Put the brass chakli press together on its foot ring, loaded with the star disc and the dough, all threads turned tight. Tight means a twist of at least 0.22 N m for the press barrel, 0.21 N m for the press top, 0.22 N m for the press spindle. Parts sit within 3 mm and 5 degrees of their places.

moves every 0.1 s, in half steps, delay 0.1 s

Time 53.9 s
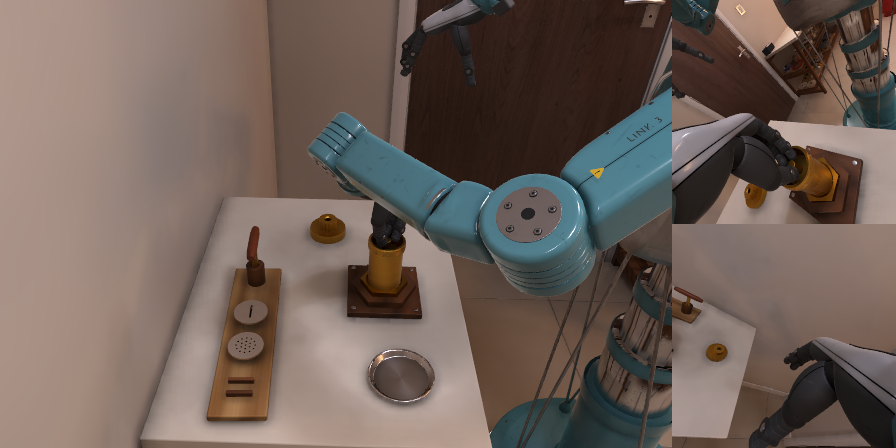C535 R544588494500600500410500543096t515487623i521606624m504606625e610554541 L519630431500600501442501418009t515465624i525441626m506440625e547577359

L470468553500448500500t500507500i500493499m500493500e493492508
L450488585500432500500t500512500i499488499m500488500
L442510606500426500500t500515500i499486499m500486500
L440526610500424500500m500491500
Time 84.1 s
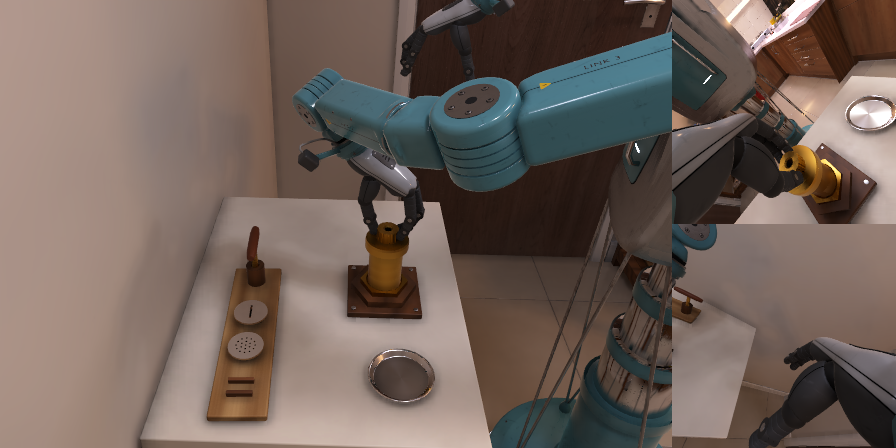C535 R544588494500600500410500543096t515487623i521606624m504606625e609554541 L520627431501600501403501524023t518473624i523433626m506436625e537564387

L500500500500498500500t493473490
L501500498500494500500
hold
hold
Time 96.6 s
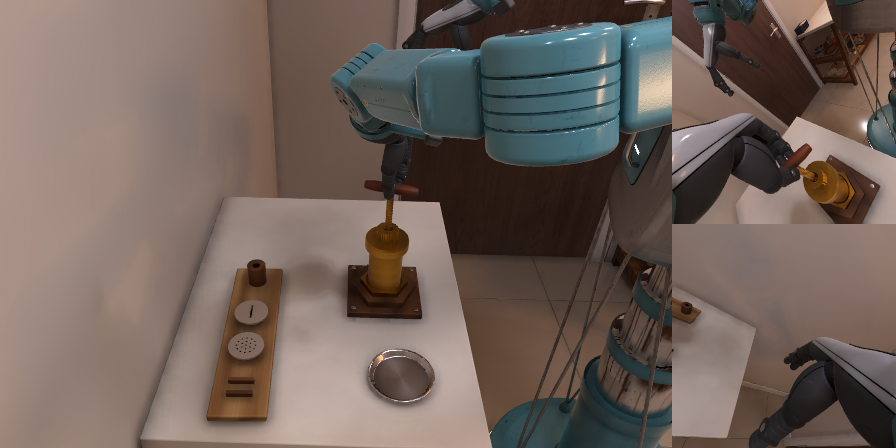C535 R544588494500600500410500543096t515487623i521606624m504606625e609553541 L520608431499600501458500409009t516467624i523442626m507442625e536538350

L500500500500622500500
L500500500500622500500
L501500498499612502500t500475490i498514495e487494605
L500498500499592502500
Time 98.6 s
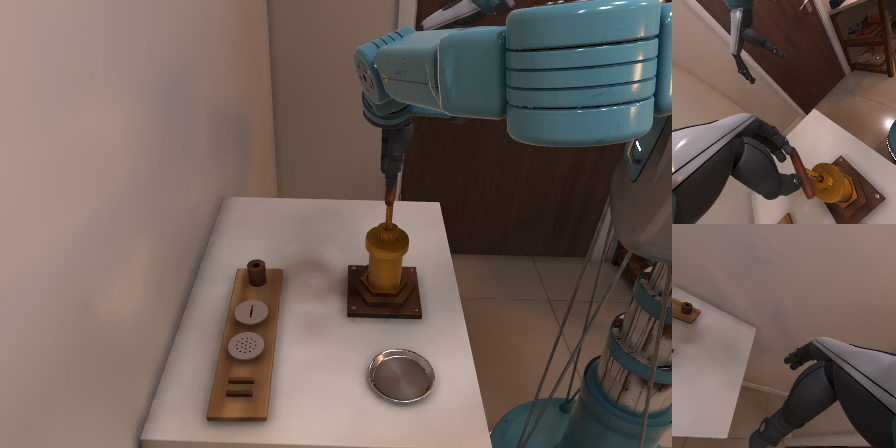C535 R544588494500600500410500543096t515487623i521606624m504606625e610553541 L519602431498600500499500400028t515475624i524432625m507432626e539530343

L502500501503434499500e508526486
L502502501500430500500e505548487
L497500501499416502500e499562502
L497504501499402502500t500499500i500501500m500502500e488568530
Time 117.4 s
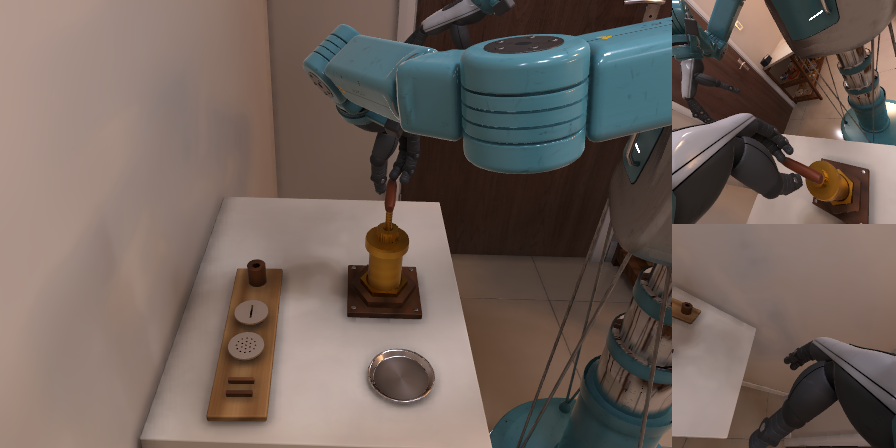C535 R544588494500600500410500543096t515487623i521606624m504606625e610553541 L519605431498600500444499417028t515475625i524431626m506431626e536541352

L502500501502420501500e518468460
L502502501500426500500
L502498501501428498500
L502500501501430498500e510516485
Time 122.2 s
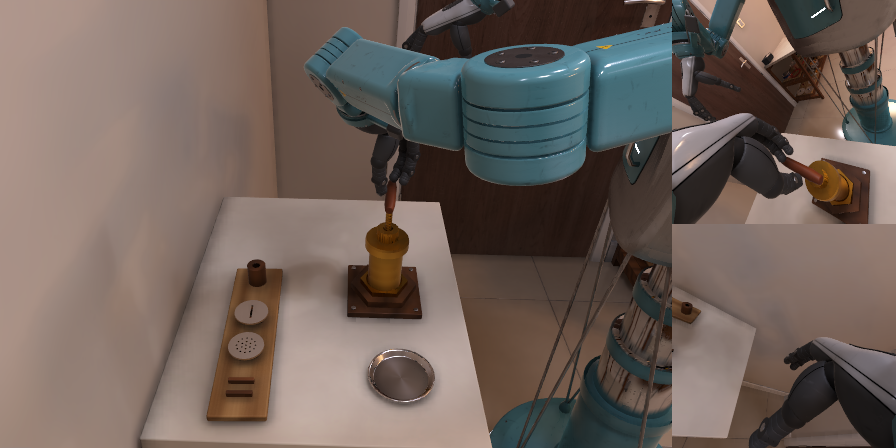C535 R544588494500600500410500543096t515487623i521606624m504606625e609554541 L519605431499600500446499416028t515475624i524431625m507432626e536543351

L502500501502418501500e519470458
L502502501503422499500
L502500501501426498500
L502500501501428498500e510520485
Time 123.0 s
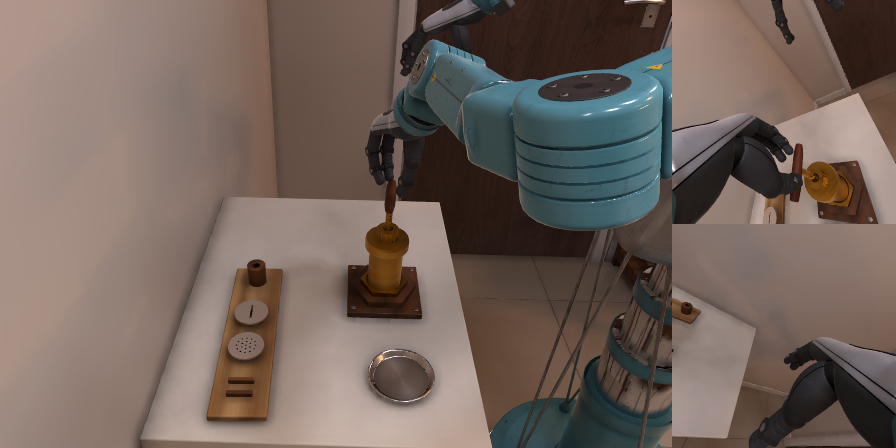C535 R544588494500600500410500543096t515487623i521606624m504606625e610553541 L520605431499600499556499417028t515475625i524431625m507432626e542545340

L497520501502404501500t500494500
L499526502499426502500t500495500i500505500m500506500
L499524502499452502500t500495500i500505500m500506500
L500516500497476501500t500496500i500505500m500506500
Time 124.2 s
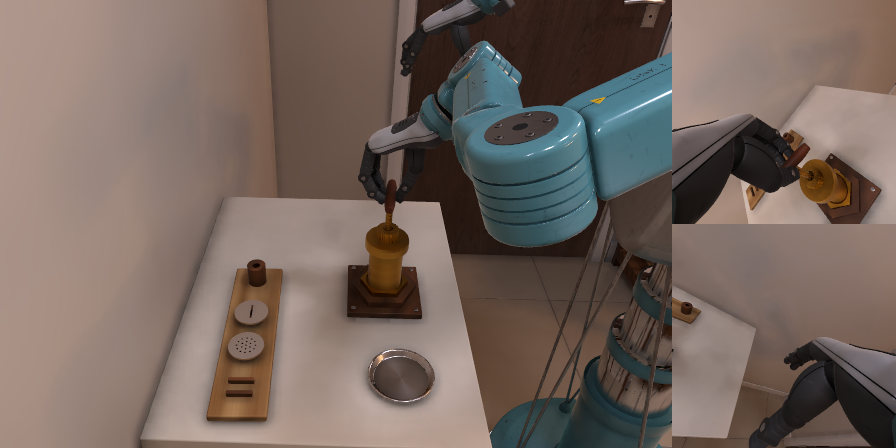C535 R544588494500600500410500543096t515487623i521606624m504606625e610553541 L520611431499600499596501470009t516466624i523440625m504443625e539556351

L501502498500602500500m504515492
L501502498500598500500e511458461
L498502499500588500500t501467484i498519492
L498502499500582500500
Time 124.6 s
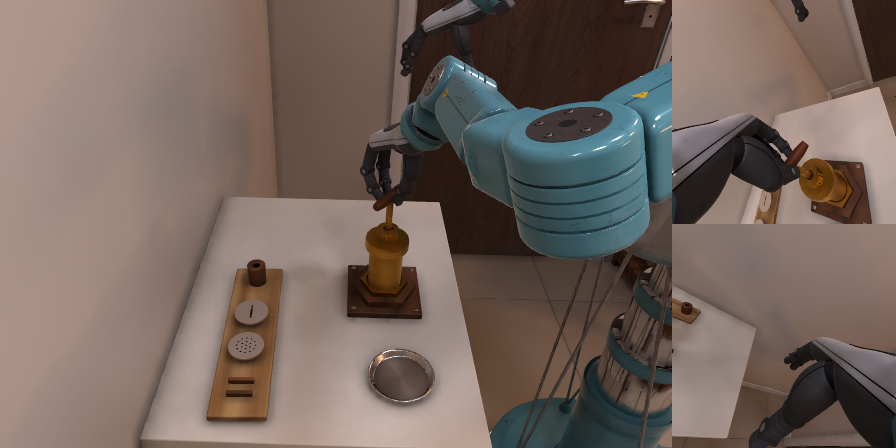C535 R544588494500600500410500543096t515487623i521606624m504606625e610553541 L520611431499600499558500418008t517465624i523439625m502443624e542549340

L498502499500578500500
L498502499501576498500t500467484
L498502499500578500500
L498502499500586500500e479504541
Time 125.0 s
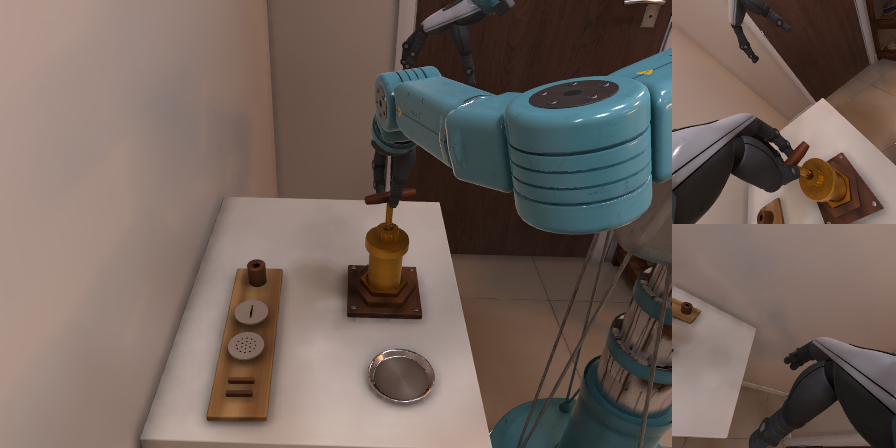C535 R544588494500600500410500543096t515487623i521606624m504606625e610553541 L520611431499600500505500400008t517465624i524439625m503443625e541545341

L498502499500594500500
L497502501500604500500t499467484m502516492
L498502499500610500500
L497502501500614500500e470504606
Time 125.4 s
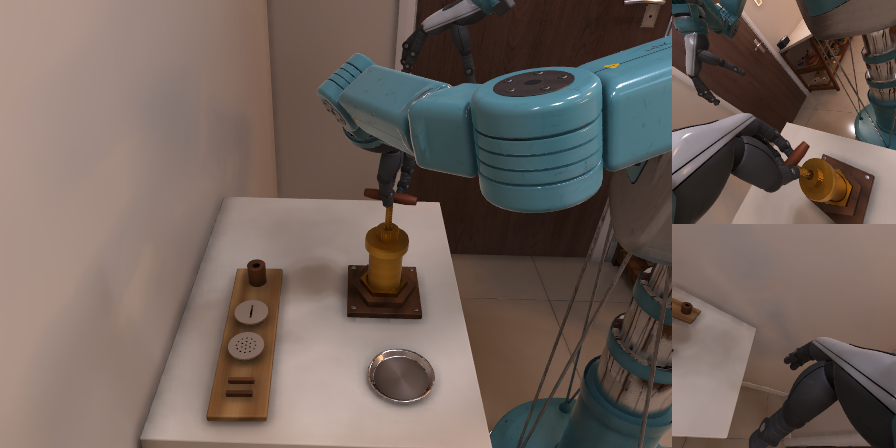C535 R544588494500600500410500543096t515487623i521606624m504606625e609553541 L520611431499600501443500418008t517465624i524439625m502443625e536547352

L497502501500612500500t499467484m505517491
L497502501498596499500
L499502502497578501500
L499502502499558502500
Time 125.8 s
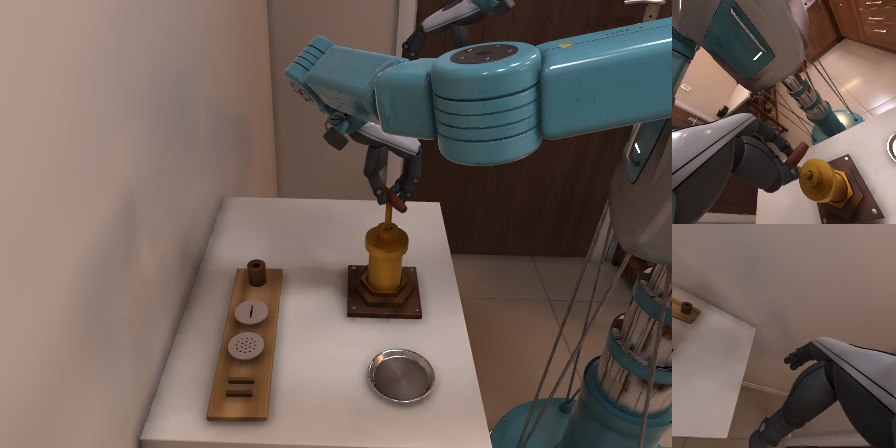C535 R544588494500600500410500543096t515487623i521606624m504606625e609554541 L520611431501600502402501479008t516465624i524440625m500444625e532548372

L499502502499544502500t498467484m505518490
L500500500497538501500
L499500502497538501500
L497500501499538502500t497467484m503517490e499490530
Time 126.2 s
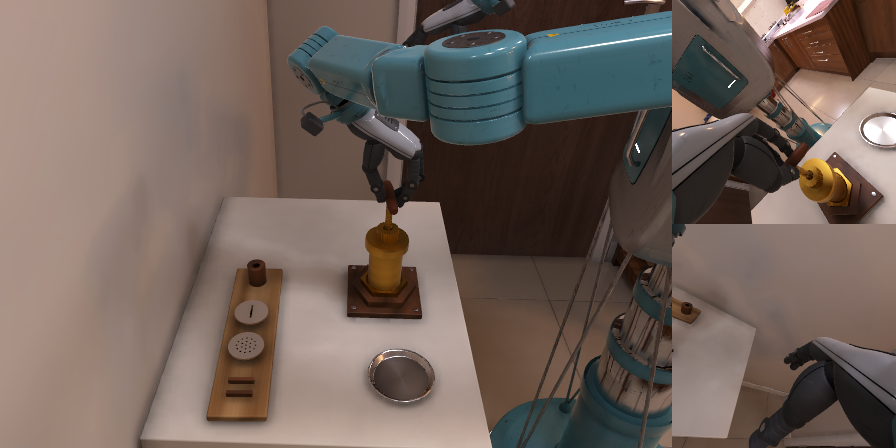C535 R544588494500600500410500543096t515487623i521606624m504606625e609553541 L520611431501600502401501515009t516465624i524440625m502443625e532548381

L497500501500536500500
L499500502500536500500
L499500502499536502500m501517491
L499500502499538502500
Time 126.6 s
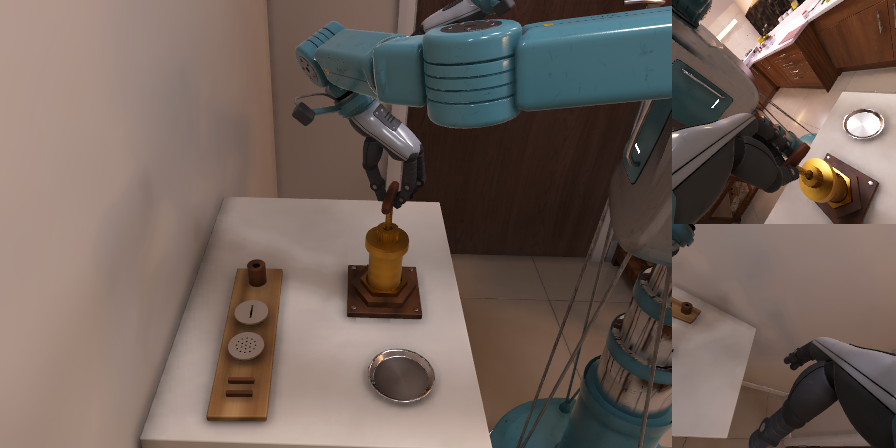C535 R544588494500600500410500543096t515487623i521606624m504606625e609554541 L520611431502600502408501540009t515465624i524440625m504442625e532547386

L499500502499538502500
L499500502499536502500i496519492m502519490
L499500502499536502500
L499500502499536502500e500482517
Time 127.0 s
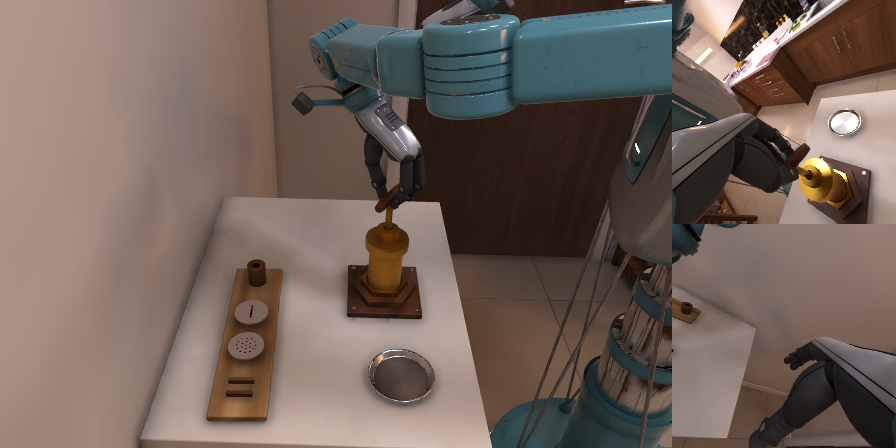C535 R544588494500600500410500543096t515487623i521606624m504606625e609554541 L520612431502600501421501562009t515465624i524440625m504442625e532547389

L499500502499538502500i497517493m498516492
L499498502499538502500m498514493e499478513
L499500502500538500500
L501500503500538500500t497468484i499519492m499515492
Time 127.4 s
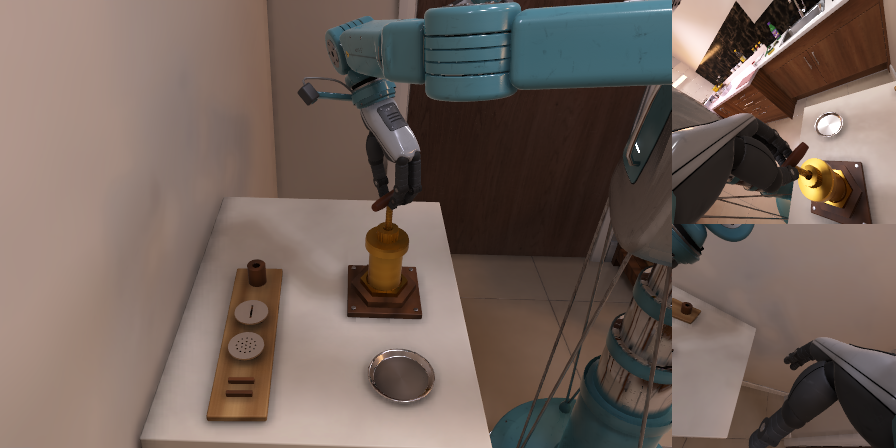C535 R544588494500600500410500543096t515487623i521606624m504606625e609554541 L520612431501600501440500580009t515465624i522439625m506442625e532543392

L499500502499534502500i499520492m498514493
L499500502499522502500
hold
L497500501500504500500
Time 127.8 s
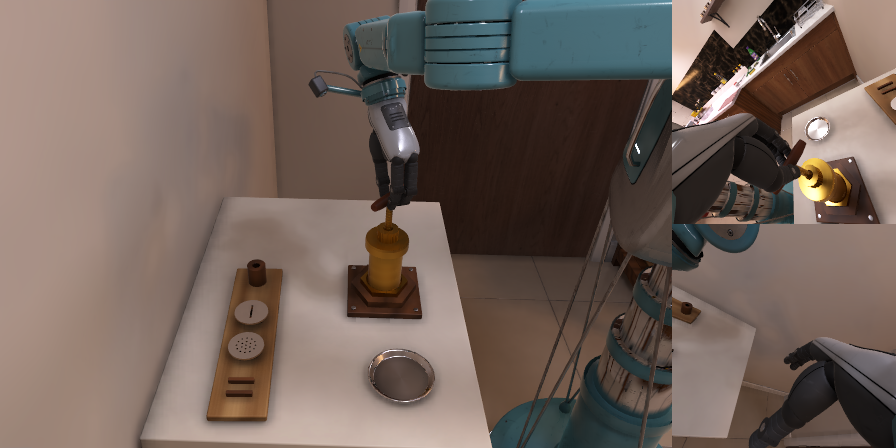C535 R544588494500600500410500543096t515487623i521606624m504606625e609554541 L520612431501600500458501591009t518465624i522438626m507443625e532542393

Lt492468484i498522491
L500500500500500500500
hold
hold
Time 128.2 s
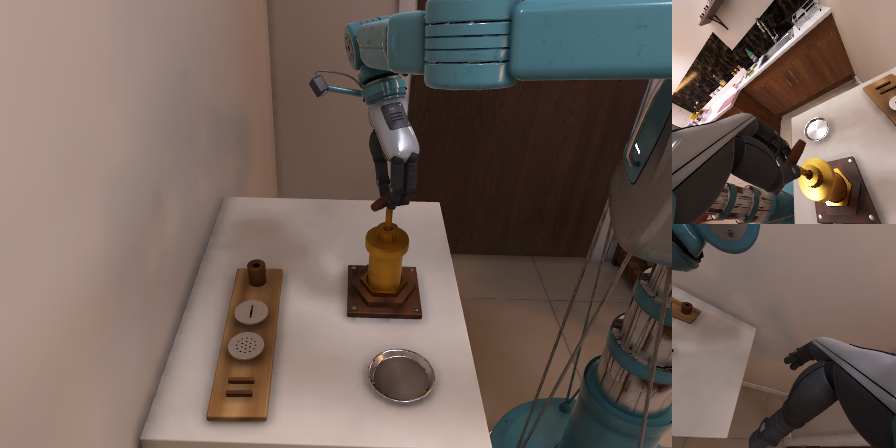C535 R544588494500600500410500543096t515487623i521606624m504606625e609554541 L520612431502600500458501591009t518465624i522438626m507443625e532542393

hold
hold
L500500500500490500500t495483494i500511496m499506497e499494502
L500500500500478500500t501500500i500501500m500501500e499490502
L500500500500474500500t500501500i500499500m500499500
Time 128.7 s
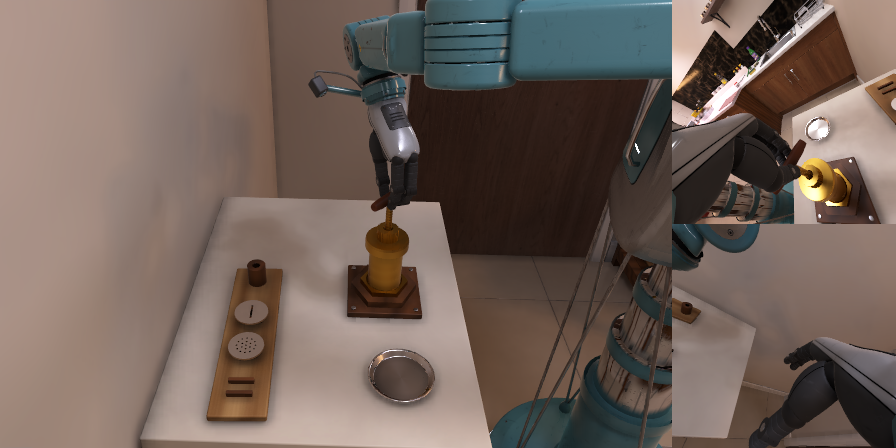C535 R544588494500600500410500543096t515487623i521606624m504606625e609554541 L520612431502600500455501589009t518465624i522438626m507443625e532542393

L500500500500474500500t500501500i499498500m500499500
L500502500500472500500t500501499i499497500m500499499
L500498500500472500500t500502499i500497500m500498499
L500478500500472500500t499509500i501492500m500490499e497488490
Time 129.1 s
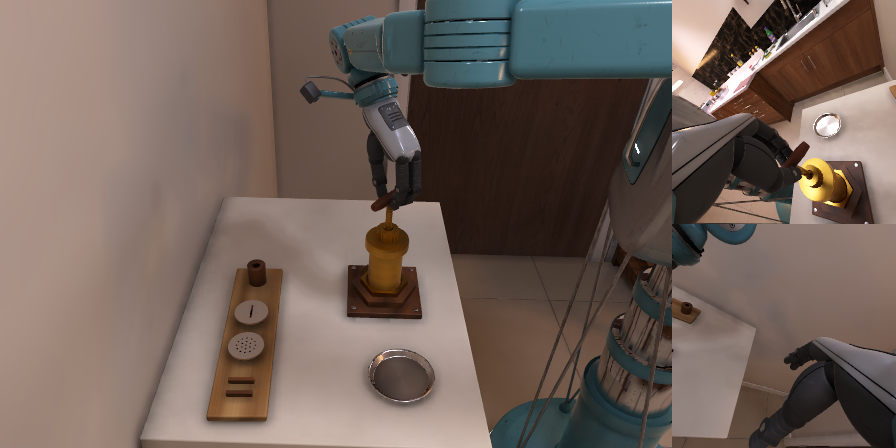C535 R544588494500600500410500543096t515487623i521606624m504606625e609554541 L520612431502600500438501579014t518468624i522436626m507440626e532542392

L500456496500470500500t498514500i501488500m500482499e496474479
L503434476500460500500t498517501i501484500m499481500e492466445
L508424447500450500500t498515500i501486499m499485500e493460411
L512430418500446500500t499509500i501493499m500493500
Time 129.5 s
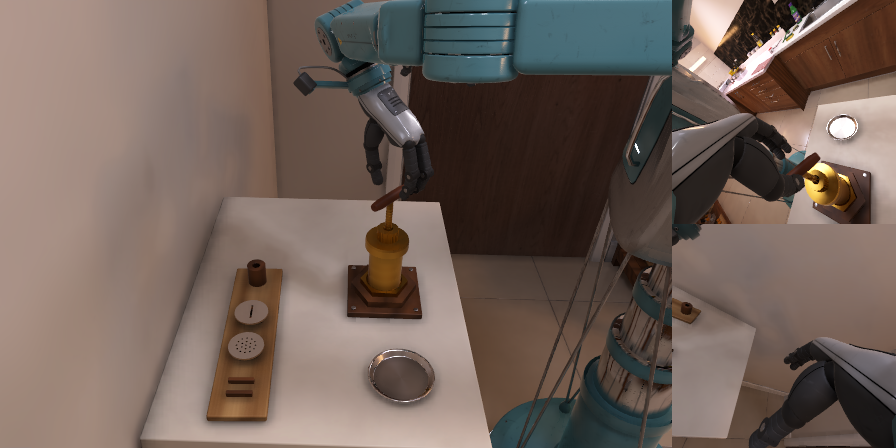C535 R544589494500600500410500543096t515487623i521606624m504606625e609554541 L520604429501600501422501562041t517480624i523423626m507424625e531538387

L517446401500446500500i501499500m500497500
L520470398501450498500
L516486407501458498500
L512506434499470497500
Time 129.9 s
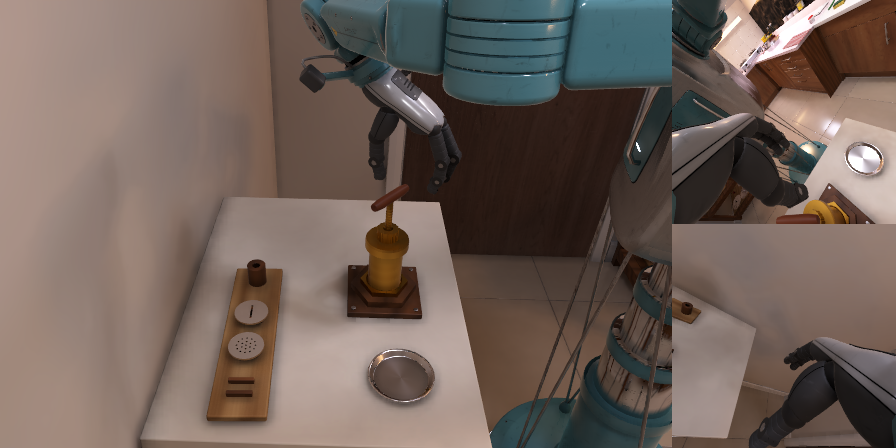C535 R544588494500600500410500543096t515487623i521606624m504606625e610553541 L523592411500600501404500528057t515489624i524417625m507417625e533532361

L507518462498482499500
L503516486498492499500
hold
hold
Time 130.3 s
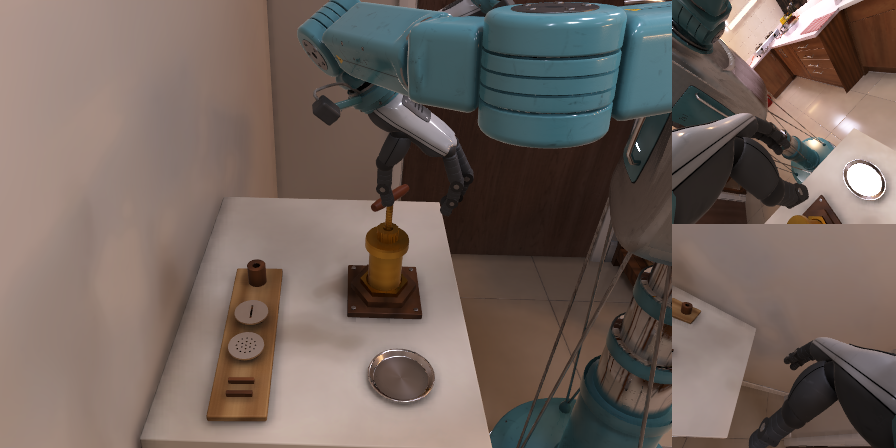C535 R544588494500600500410500543096t515487623i521606624m504606625e610553541 L525594401501600501401500513057t515489624i524418626m506417625e536534349

hold
hold
hold
hold
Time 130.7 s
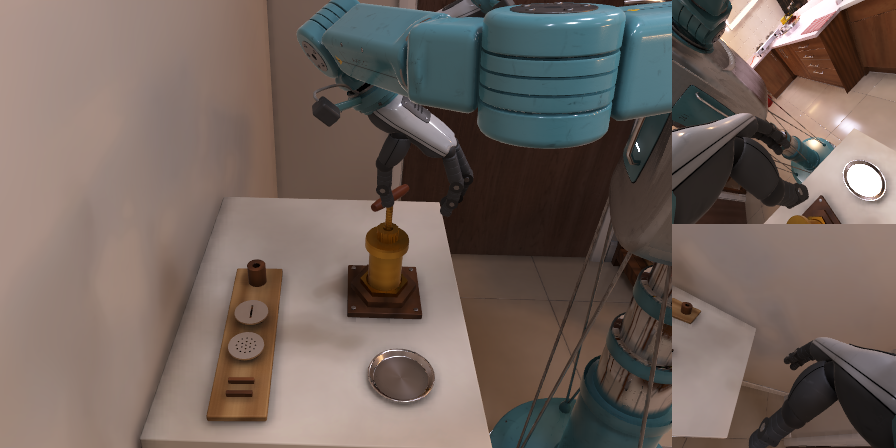C535 R544588494500600500410500543096t515487623i521606624m504606625e610553541 L525594401501600501401501513057t515489624i524418626m506417625e536534350

hold
hold
hold
hold
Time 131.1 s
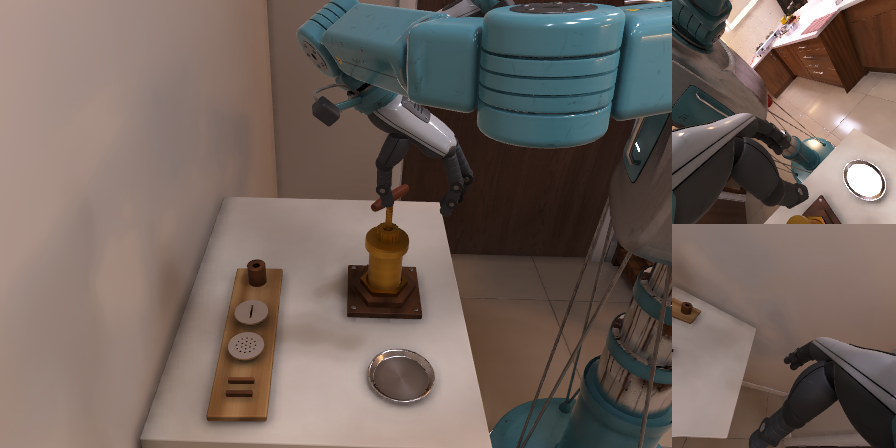C535 R544588494500600500410500543096t515487623i521606624m504606625e610553541 L525594401501600501401501513057t515489624i524418626m506417625e536534350

done
